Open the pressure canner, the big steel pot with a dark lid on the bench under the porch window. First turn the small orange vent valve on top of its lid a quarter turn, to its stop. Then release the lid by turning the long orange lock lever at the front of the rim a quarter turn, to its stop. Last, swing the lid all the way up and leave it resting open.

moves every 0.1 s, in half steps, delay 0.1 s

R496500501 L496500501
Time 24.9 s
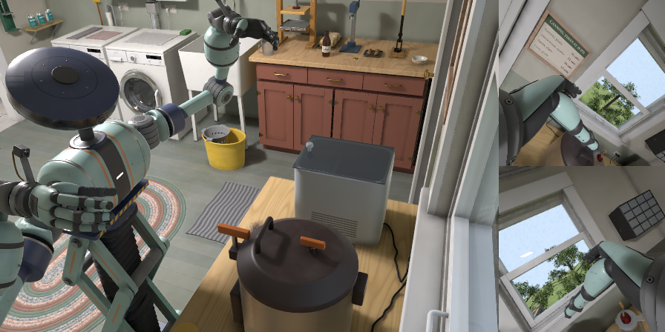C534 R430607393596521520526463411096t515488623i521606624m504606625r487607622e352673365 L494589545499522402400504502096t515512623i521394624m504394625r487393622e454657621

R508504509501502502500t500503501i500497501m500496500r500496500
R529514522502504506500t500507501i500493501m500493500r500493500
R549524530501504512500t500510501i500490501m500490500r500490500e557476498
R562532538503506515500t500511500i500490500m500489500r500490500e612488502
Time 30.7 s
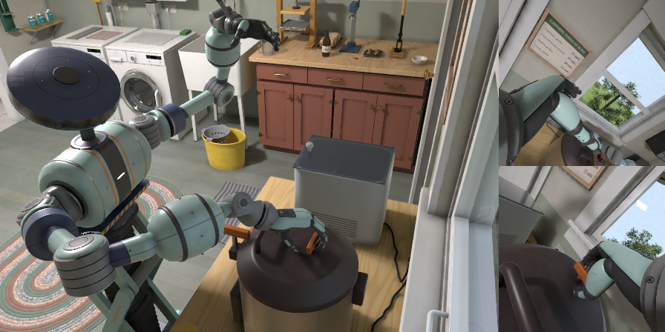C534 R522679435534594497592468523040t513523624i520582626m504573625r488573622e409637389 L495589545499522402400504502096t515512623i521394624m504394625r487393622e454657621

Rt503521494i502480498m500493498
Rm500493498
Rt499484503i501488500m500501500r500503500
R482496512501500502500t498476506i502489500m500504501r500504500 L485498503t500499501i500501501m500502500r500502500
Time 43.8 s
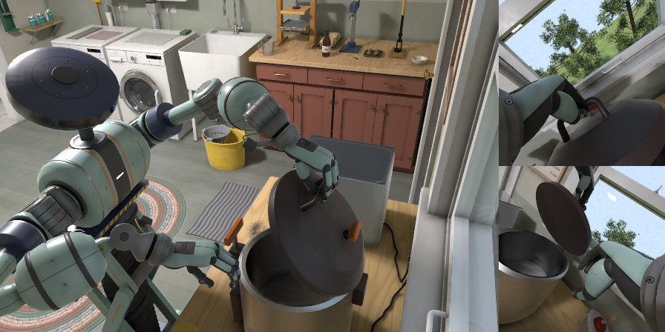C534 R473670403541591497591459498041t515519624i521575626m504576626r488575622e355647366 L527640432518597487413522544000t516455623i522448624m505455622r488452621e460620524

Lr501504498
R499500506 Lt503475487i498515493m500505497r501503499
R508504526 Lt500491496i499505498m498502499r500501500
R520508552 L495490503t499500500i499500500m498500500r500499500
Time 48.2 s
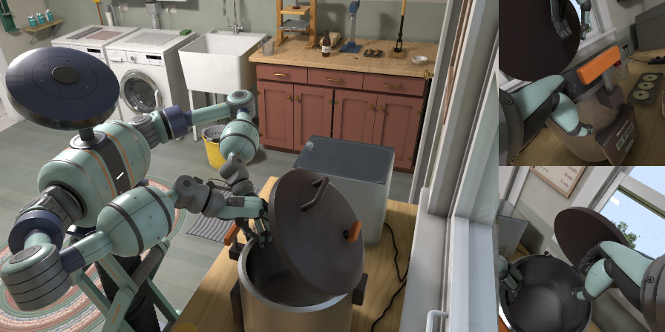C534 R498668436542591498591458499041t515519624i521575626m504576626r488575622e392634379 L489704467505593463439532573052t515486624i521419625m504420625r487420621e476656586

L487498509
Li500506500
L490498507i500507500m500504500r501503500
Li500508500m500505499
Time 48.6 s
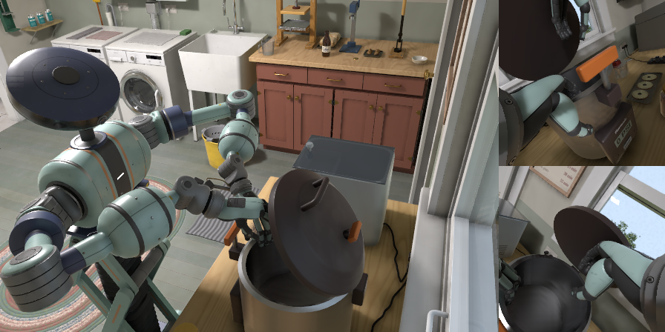C534 R498668435542591498591458499041t515519624i521575626m504576626r488575622e392634379 L489705468505593463439532573056t515486624i521415625m504416626r487417622e476657588

R499490503 L490498507i499509500r501504500
R506482498499500498500 Li499510500m501506499
R517474496 Li499511500m501507499r500505500
R526466492501500497500
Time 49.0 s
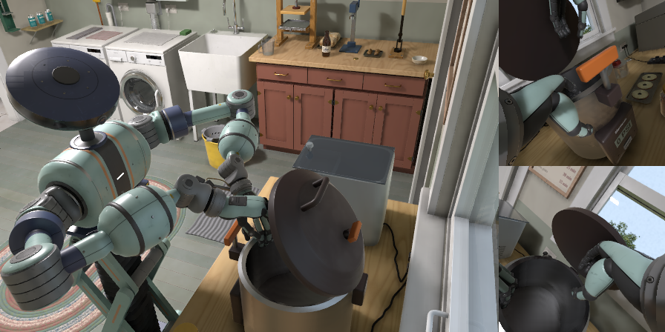C534 R500666434542591498591458499041t515519624i521575626m504576626r488575622e393633379 L489705468505593463439532573055t514486624i521416625m504417625r488417622e476657588

R539456486499500496500 Li500512499m500507499r500505499
R552448480499500496500r499506500e535490524 Lm500508499
R558448478499500496500m500502500r499507500e538490528 Li500513499r501506499
R559452477499500496500m500503500r499508500e545494532 Li500513499
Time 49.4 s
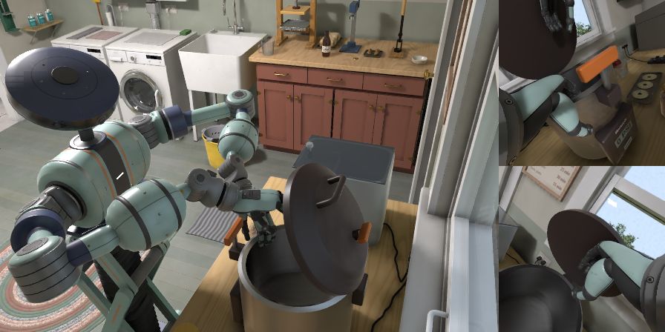C534 R509659431544590498590456498040t515519624i521575626m504573625r488571622e396631382 L489704468505593464439532573054t514486624i521417625m504418626r487418622e476657587

R560456479499500496500r499509500e549500534 Li500513499m501508499
R562460478499500496500r499509500e553504537 Li500514499
R562464478498500494500m500503500r499509500e557508539 Lm500508498
R564470477e559512542 Li499514499
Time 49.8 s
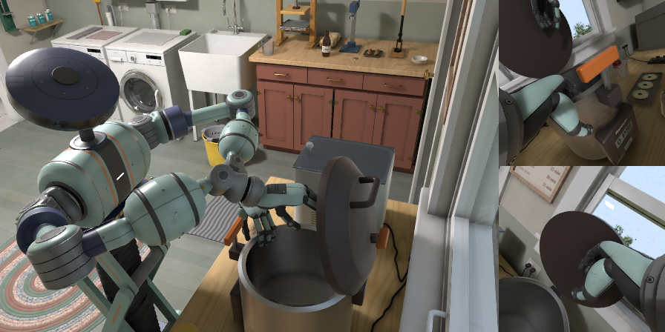C534 R523652425547588498588453498041t515519624i521575626m504575625r488574622e402630387 L489704468505593463439532573053t514486624i521418625m504419626r488419621e476657587

R558476478498498497500r499508499e560516544
R548480482e557518542 Li499514498r500505500
R537486487499500496500 Li500515498
R526490492m500501500r499511501
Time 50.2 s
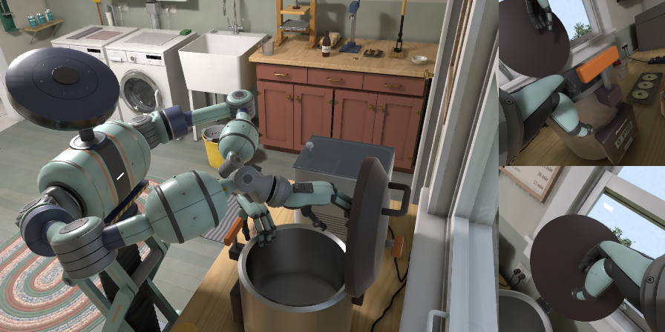C534 R535648420549587498587451499041t515519624i521575626m504576625r488573620e410630393 L489704468505593463439532573053t514486624i521418625m504419625r487419622e476657587

R512494497 Lm501508498
Rr498511501 Li499515498
Rm500500499r498511501
Rm500499500 Li499516498m500508498r501504499
Rr499511501
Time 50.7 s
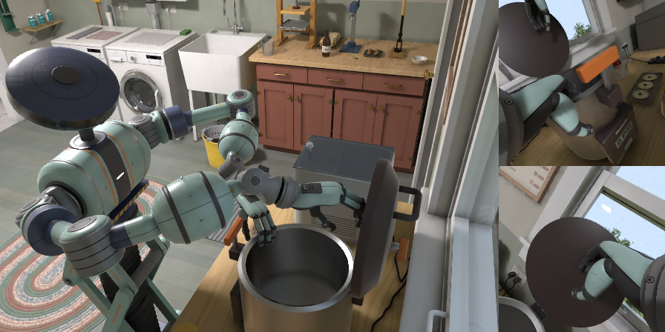C534 R539647419550587498587450498042t515519624i521575626m504576625r487575621e412631395 L489704468505593463439532573053t515486624i521418625m504419625r488419622e476657587

R498496501
R503496501r499511501 Li500516498r500504499
R506496501
R506496501r498511501 Li500517498
R490498507 L496498505
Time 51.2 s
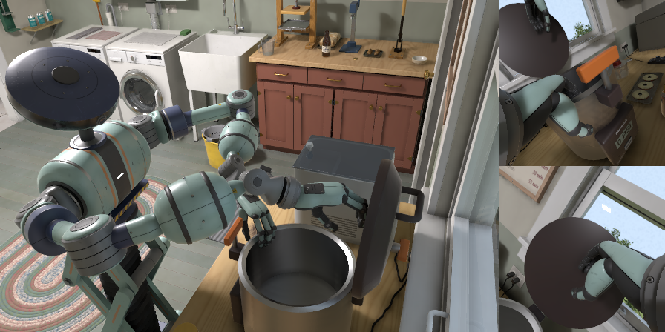C534 R540647418550586497586450498041t515519624i521575626m504575625r488574622e413631396 L489704468505593463439532573053t515486624i521419625m504420625r488420621e476657587

hold
Rr498511500 Li499515498
Lr500501500
Rr498509500 Li499513498m500504499
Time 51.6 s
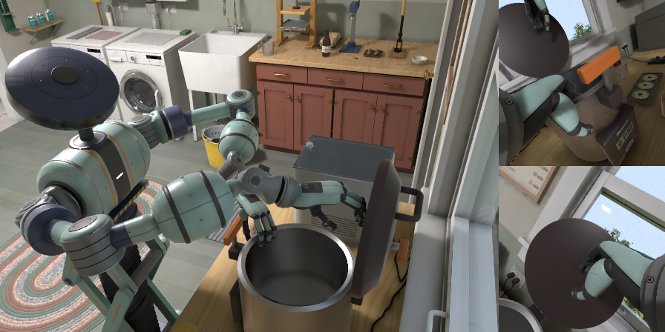C534 R539647418551586497586449498041t515519624i521575626m504575625r487578622e413631395 L489704467505593463439532573049t515486624i521422625m504423625r488422621e476657587

Rr499508500 Li499512498m500503499r500500501
Lr500499501
Rr499508500 Li499511498m500502500r500499500
R482502505r499508500 L498498501r500498500
R457502512r499508500 L504498495i500510499m500501500r500498500
R427500510r500500499 L504484495i500508499m500499500
